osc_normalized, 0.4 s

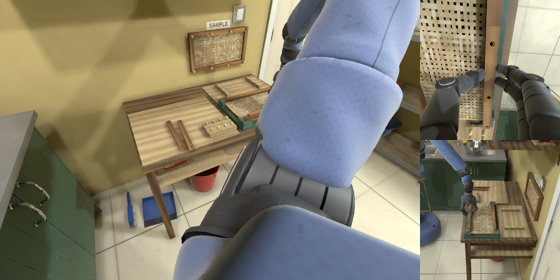R 162 -976 75, 0 1 -100, -81 59 0, 19, tips 0 -21 176, 15 20 177, -15 21 178. Base. Head -63 42. Camera 89 -84 583, 34 -66 -67, -89 -45 0

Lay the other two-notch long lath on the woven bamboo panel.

[0.013, -0.004, -0.014, -0.002, 0.006, -0.007, 0.95, 0.000, 0.000, 0.000, 0.000, 0.000, 0.000, 0.000, 0.000, 0.000, 0.000, 0.000, 0.000, 0.000, 0.000]
